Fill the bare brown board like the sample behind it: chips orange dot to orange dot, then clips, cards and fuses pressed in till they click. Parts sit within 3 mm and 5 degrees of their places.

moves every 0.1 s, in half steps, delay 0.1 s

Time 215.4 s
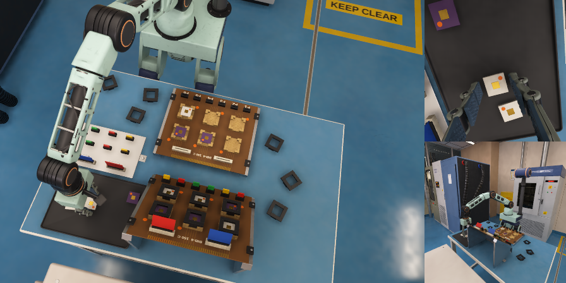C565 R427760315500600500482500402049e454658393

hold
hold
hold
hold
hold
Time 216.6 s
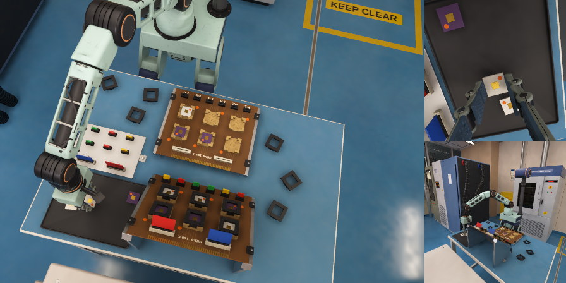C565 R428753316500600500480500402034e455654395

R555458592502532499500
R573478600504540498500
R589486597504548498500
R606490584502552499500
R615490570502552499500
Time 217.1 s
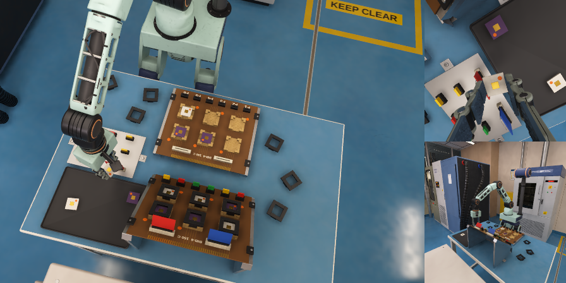C565 R444743339500600499450499414034e466628413

R623492558504552498500
R628492549503552497500
R631490542501552497500e564474535
R631490535501552497500e560480532
R633490530501552497500
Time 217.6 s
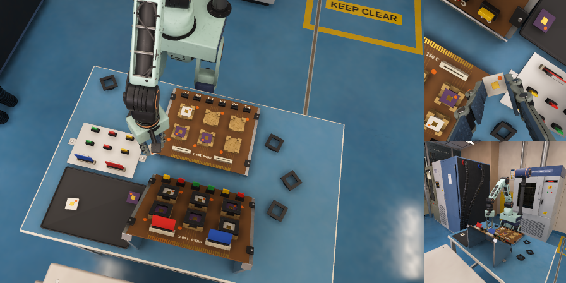C565 R477740355500600499415499448034e484617426

R636492527501552497500
R635490523502552499500
R633492519501552497500
R634498517501548497500
R625510516501542497500
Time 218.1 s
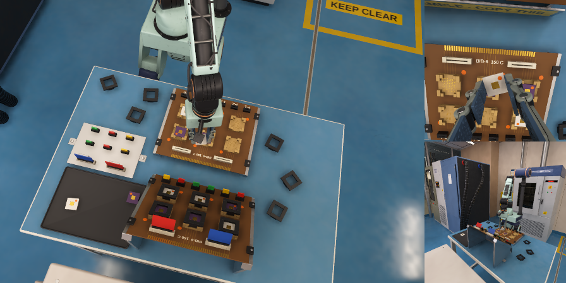C565 R513738362499600500400499494034e497615431

R599536509499534498500
R569556506499526498500
R536554503499514498500
R513540501499506498500
R501522502
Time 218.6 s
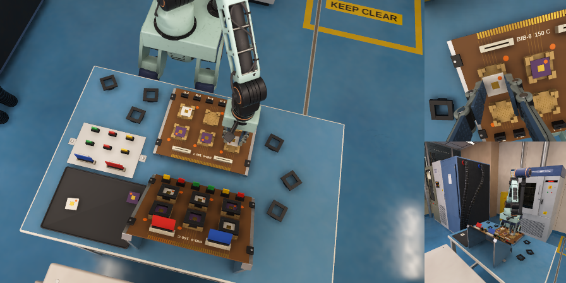C565 R536747365499600500402499521034e509620427

hold
hold
hold
R499502498
R499504498500502500500
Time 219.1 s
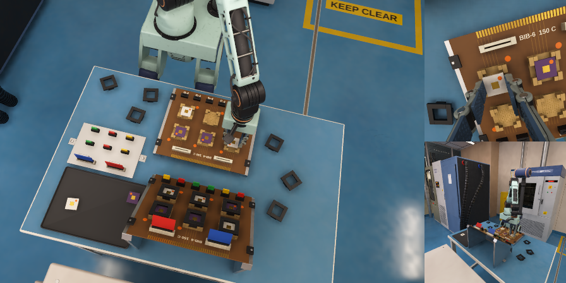C565 R536750365500600500402500522034e510621425

R499506498
R500508500
R500510500
R500508500
R500504500
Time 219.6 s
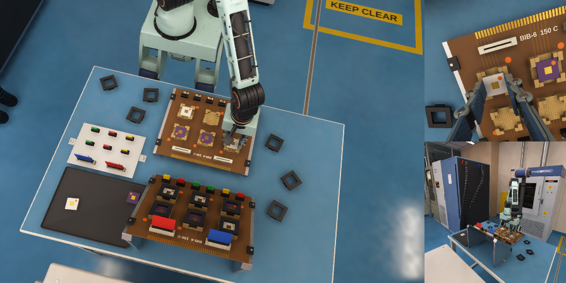C565 R536752365500600500403500523034e511622424

hold
hold
R500500500500500500515
hold
hold
hold
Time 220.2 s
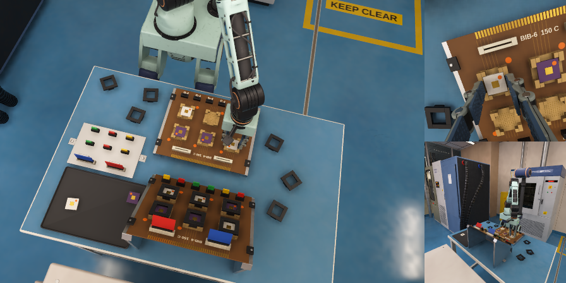C565 R536752365500600500403500523044e511622424

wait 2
R500498500
R498486501
R493472503
R472456511500498500500
R446450522
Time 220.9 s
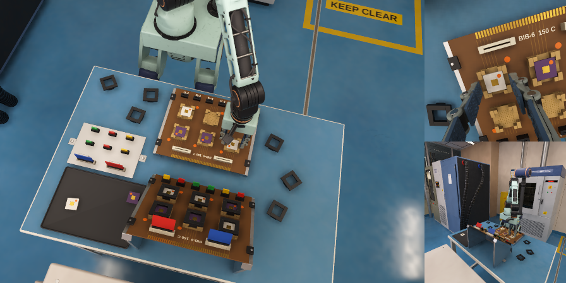C565 R535749365500600500403500523049e510621426

R415462535
R389484541500498500500
R373498532501496502500
R369502519503496501500
R370504499503496501500
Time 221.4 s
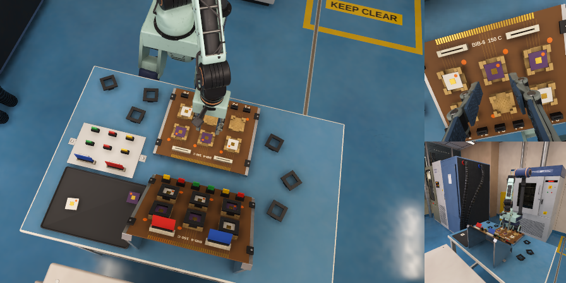C565 R511742373500600499402501521049e497613437

R367504481501496502500
R371504464501496502500
R375504452501496502500
R380504443501496502500
R383504435499496503500
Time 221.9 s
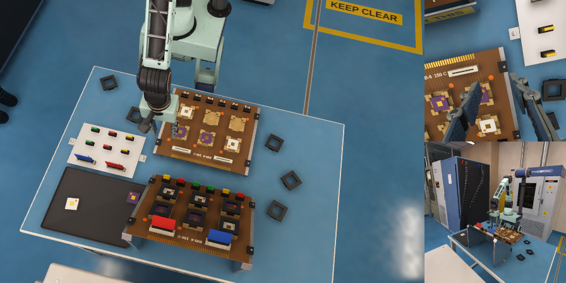C565 R477743367501600500401501517049e487614432

R389504429499496503500
R391504423499496503500e464544433
R396504419498496501500e462550433
R400504418498496501500
R400504413499496503500
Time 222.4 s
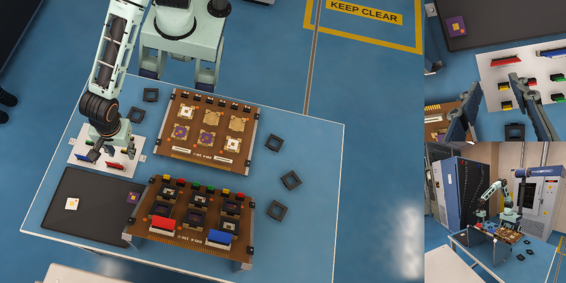C565 R447743347501600501401501513049e476625414

R403506410499496503500
R405508409498496501500
R407514410
R423532421496498502500
R443548439
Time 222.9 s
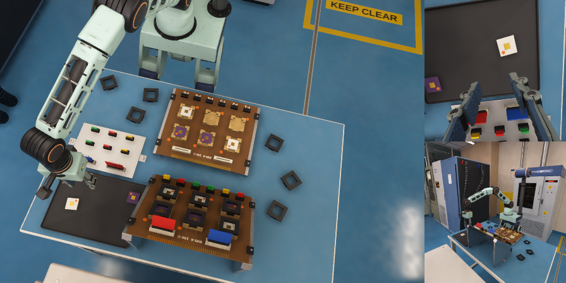C565 R420745323501600501400501509049e460649396

R468546463
R487536484
R500518494
R501506497
hold
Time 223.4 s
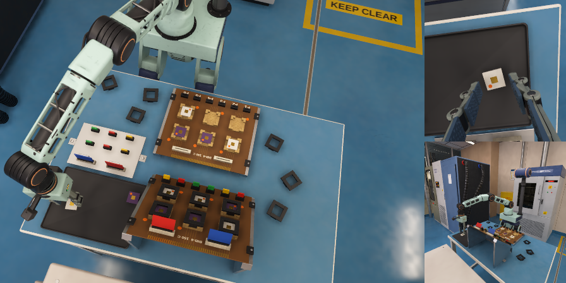C565 R412755315500600500400500509049e453666390

hold
R501510497500498500500
R503520497
R501522497
R499516498
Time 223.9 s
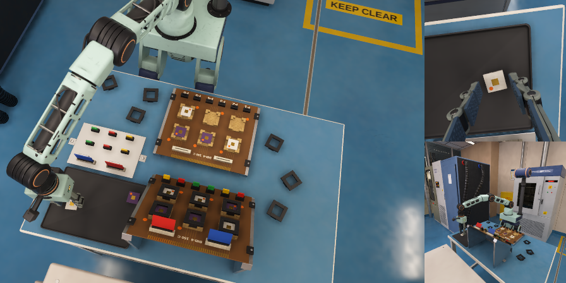C565 R412758314500600500400500508049e453667389

R500510500
hold
hold
hold
R500500500500500500476
hold
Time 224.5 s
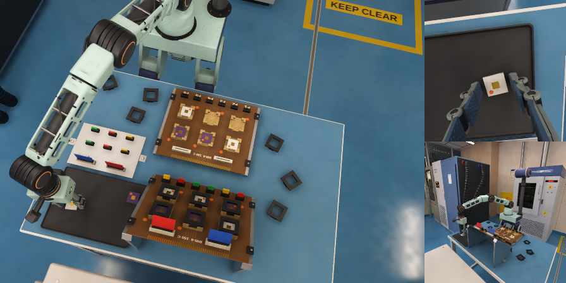C565 R412760314500600500400500508049e453668389

hold
hold
hold
hold
hold
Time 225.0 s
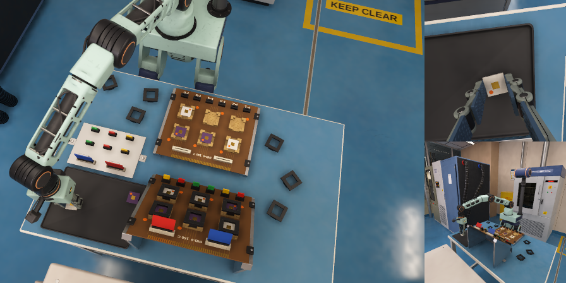C565 R413760314500600500400500508034e453667389

hold
R500486500
R503468503
R519444516
R543428530500502500500
R572434549
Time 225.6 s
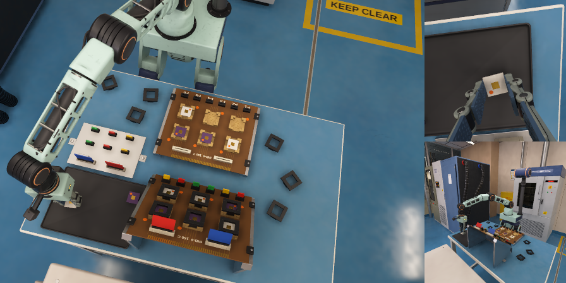C565 R414754315500600500400500508034e455662391

R595454565502502499500
R608474575502504499500
R612484580502504499500
R612490578504504498500
R613490577504506498500
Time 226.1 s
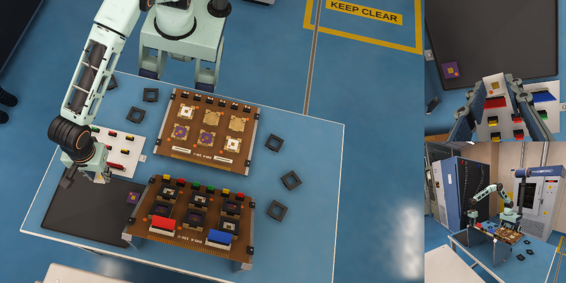C565 R439742333500600498401500511034e471633405

R613490577
R612492578502504499500
R609492577502506499500
R611490576
R613490577503504497500
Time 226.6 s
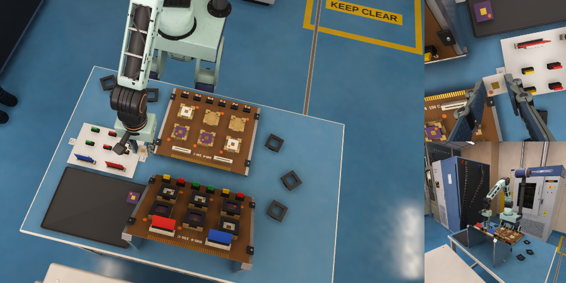C565 R468740354499600499401500516034e485618424

R612490578503504497500
R612490578502506499500
R612492578502506499500
R611500576
R607512573501502497500
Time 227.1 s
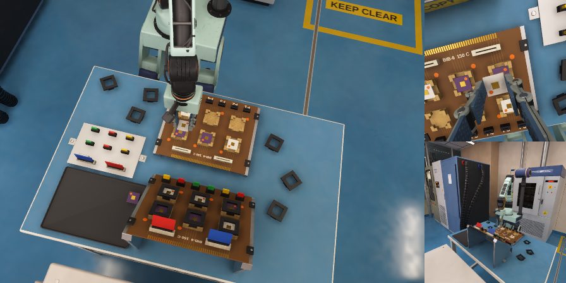C565 R498737375500600499402500520034e492610442

R587534560501504497500
R563554543
R534554521
R514540507502500499500
R503520503
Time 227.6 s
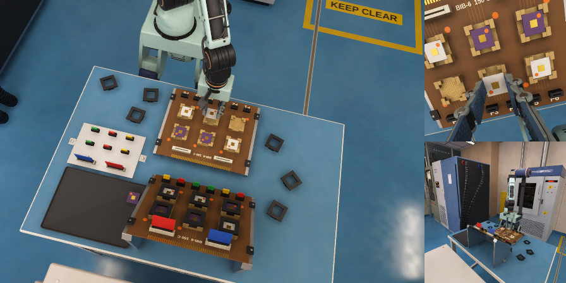C565 R518747389500600499403500522034e497611443

hold
hold
hold
R497502499
R497504499
R498506501
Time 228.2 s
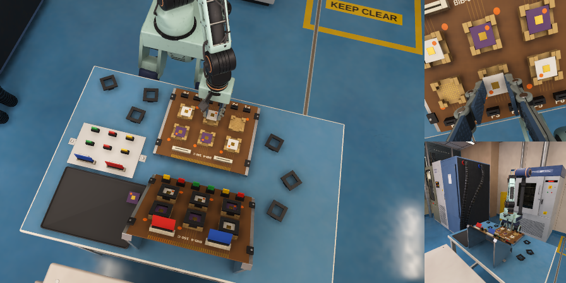C565 R519750389500600500403500522034e498612441

R500508500
R500510500
R500512500
hold
hold
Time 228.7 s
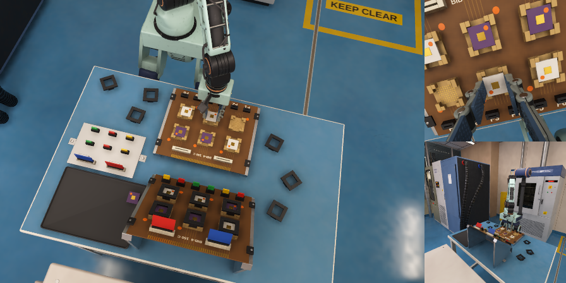C565 R518752390500600500403500522034e499612439

R500500500
hold
R500500500500500500515
hold
hold
hold
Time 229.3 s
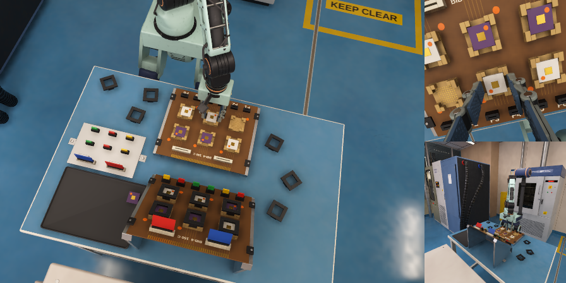C565 R518752389500600500403500522048e499612439

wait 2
R500498500
R497488499
R490478496500498500500
R465472482500488500500
R435474468498478501500
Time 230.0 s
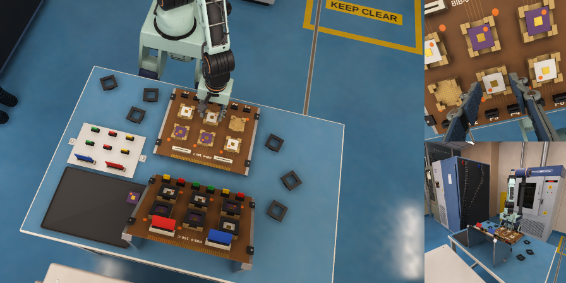C565 R518750389500600500402500522049e498612441

R409486457498464501500
R395498450496454500500
R389504444496446500500
R387504440494438502500e470512463
R392506436494436502500
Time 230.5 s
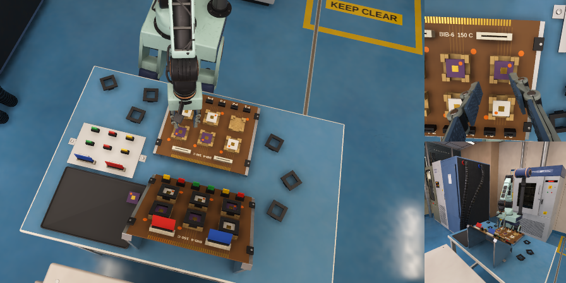C565 R494747377502600498401501486049e489612438

R397506432494436500500
R402506423496438500500
R407504415496438500500
R420506405495436498500
R434506397495438498500
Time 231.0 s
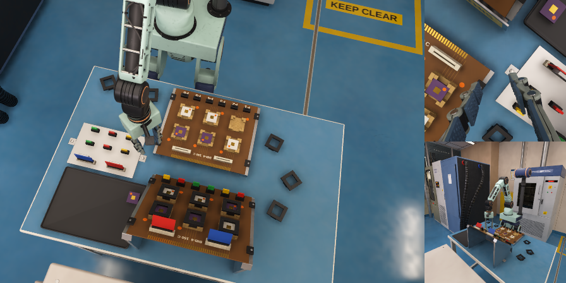C565 R467748357506600496425501433049e476619423

R458506387495440498500
R482506382495444498500
R497516391495454498500
R503524412497466497500
R504528446497480499500
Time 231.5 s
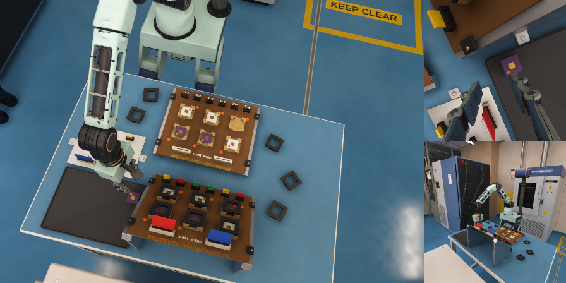C565 R457750328511599498470501405049e464637404

R505526474496490502500
R503516492
hold
hold
hold
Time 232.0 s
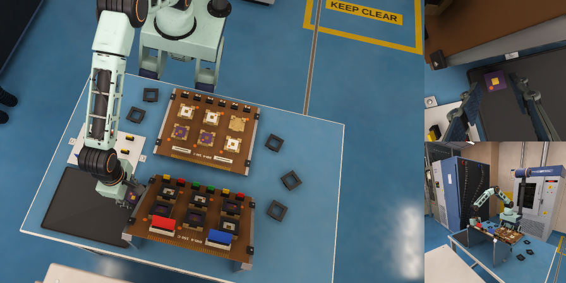C565 R457756320512599498480500402049e462644398

R500510500
R500520500
R501524502
R500518500
R500510500
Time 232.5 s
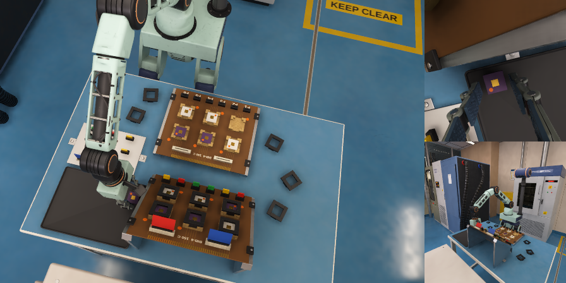C565 R457759320512599498479500402049e462646397

hold
hold
R500498500500500500476
hold
R500500500
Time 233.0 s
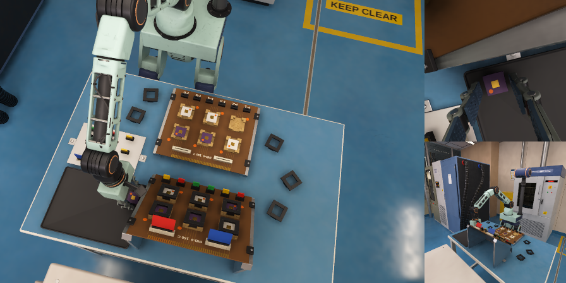C565 R457760320512599497479500402046e462646397

hold
hold
hold
hold
hold
R501486502
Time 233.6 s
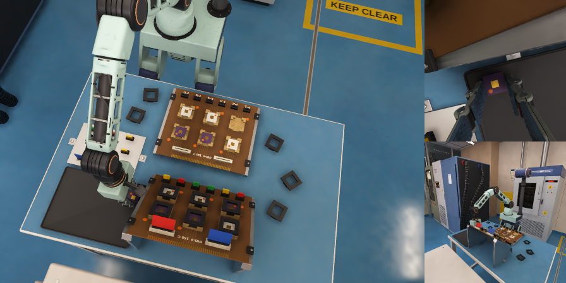C565 R457760320512599497479500402034e462646397

R501472508
R499456535499508498500
R501454566499518498500
R504462600500528500500e522418571
R512480620502536499500
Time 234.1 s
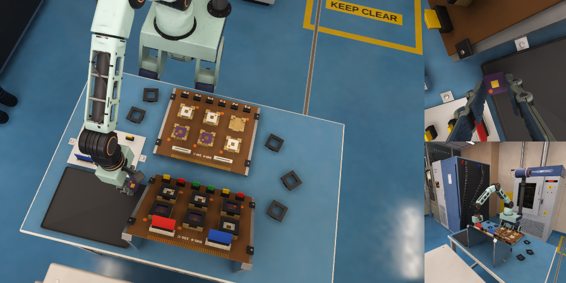C565 R457751330512599495470499404034e463637405

R531488623504546498500
R550490618504552498500
R576490607504556500500
R592488594504556500500
R607488577504556498500
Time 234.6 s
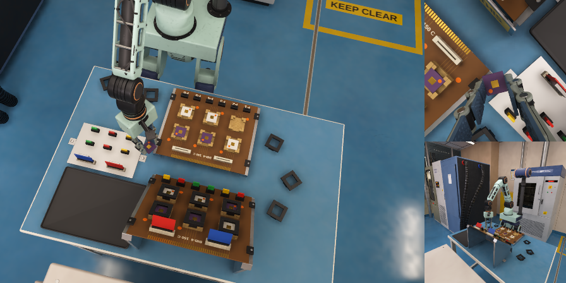C565 R470748362508599491430499428034e474617427

R617488565501556497500
R623488552502556499500
R627488546504556498500
R630490538503558497500
R630490533501558497500
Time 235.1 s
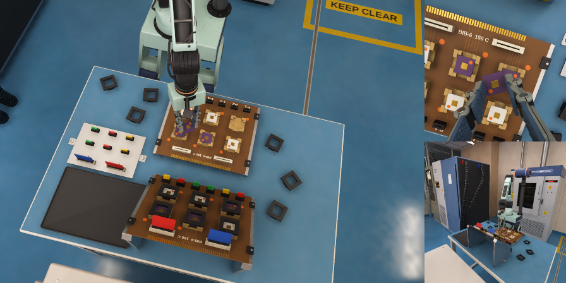C565 R502744378503599489404499473034e489610443

R632490528501554497500
R628494523501548497500
R614510520501540497500
R597524516501530497500
R560530510498518496500
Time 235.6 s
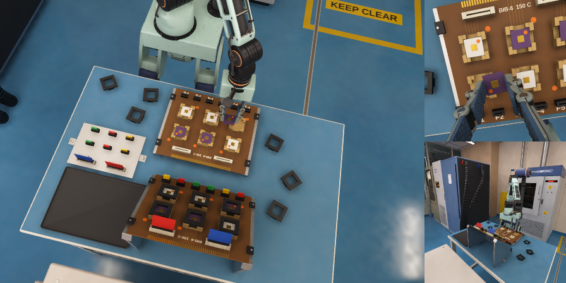C565 R535744385497599489401499516034e501611444

R526530505498510496500
R504518500
hold
hold
hold
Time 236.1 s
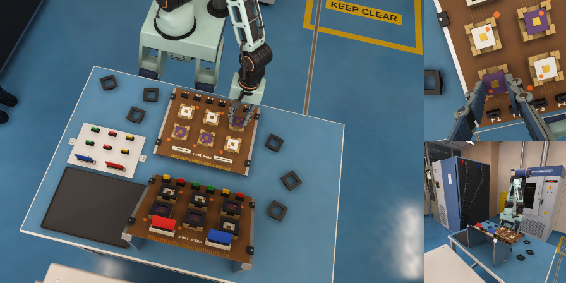C565 R541749385498599488403501523034e507614440

R500502500
R501506502500498500500
R499508503
R498508501
R500510500
R500510500
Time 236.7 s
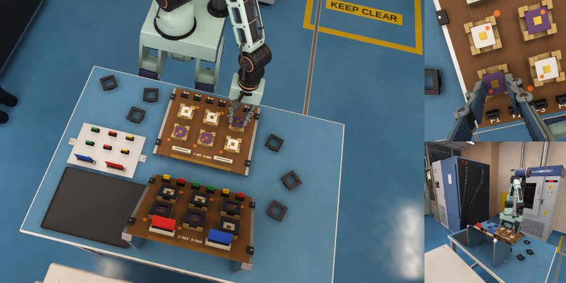C565 R541751386498599488402501522034e508614440

hold
hold
R500500500500500500515
hold
hold
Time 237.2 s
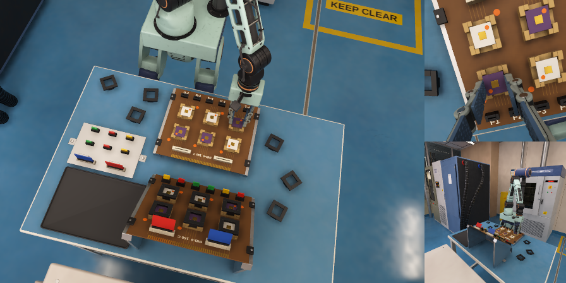C565 R541752386498599488402501522035e509615439

hold
hold
hold
R502498499
R504490498
R513480495502502499500
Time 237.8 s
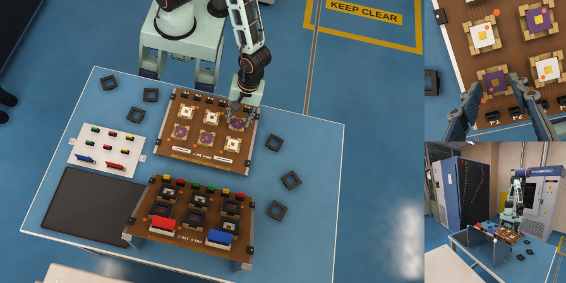C565 R541752385498599488402501522049e509615439

R538480482504510500500
R566488467506518500518
R593500453510522498500
R604508447511526495500
R599518451509526494500
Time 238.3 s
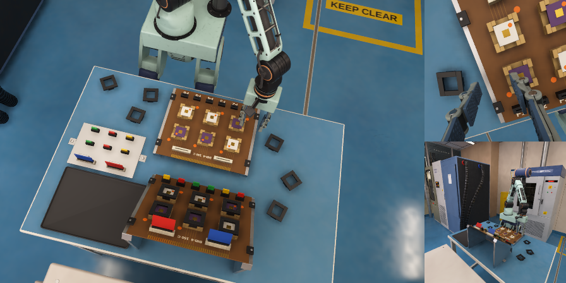C565 R554748379497600493406500533056e515619433

R583526460507522495500
R554526474505516496500
R526524485
R509514494498502496500
hold
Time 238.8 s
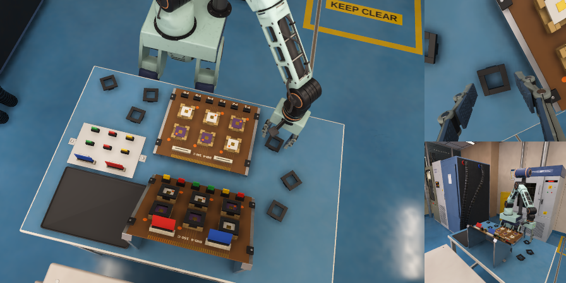C565 R573754370499600500413499549067e527631422

hold
R498500501500500500500
hold
hold
R500510500
R501518502
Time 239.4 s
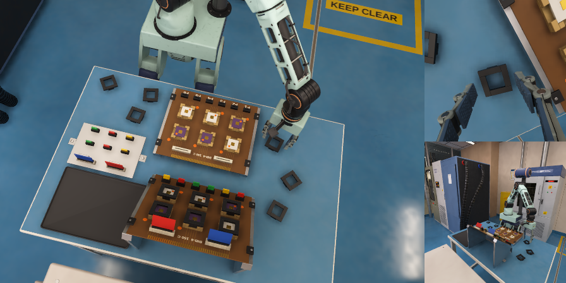C565 R573755370500600500413500549067e527631422

R501522502
R500518500
R498510501
hold
R500500500
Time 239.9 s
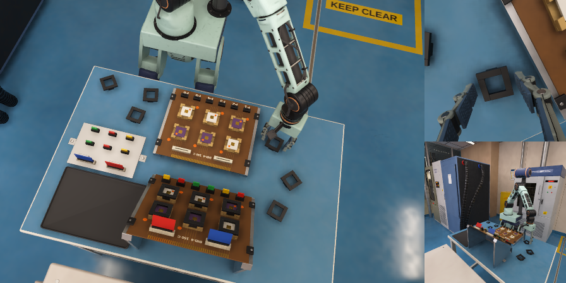C565 R573759370500600500413500549067e528633421

hold
R500500500500500500475
R500500500
hold
hold
hold
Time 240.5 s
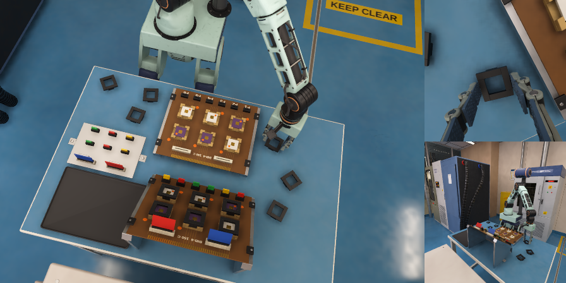C565 R573759370500600500413500549051e528633421

hold
hold
hold
R498486501
R491468504500498500500
R463452515500490500500
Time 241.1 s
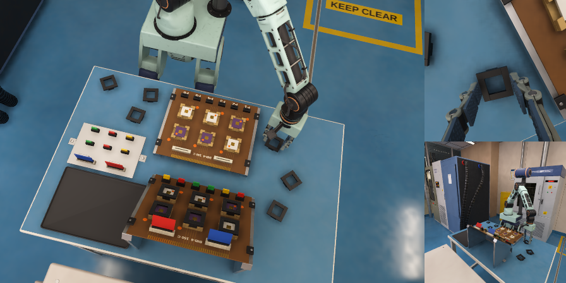C565 R573758370500600500413500549051e528632421

R434444529500484500500
R407446542500478500500
R392460548501476502500
R396480547503476501500
R413498540503478501500
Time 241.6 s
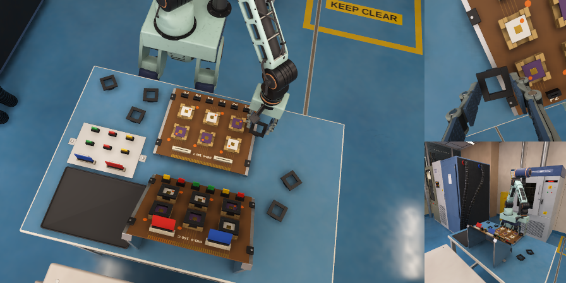C565 R554745378501600498406502535051e512618432

R443514525501484502500
R472524511501490502500
R493518503
hold
hold
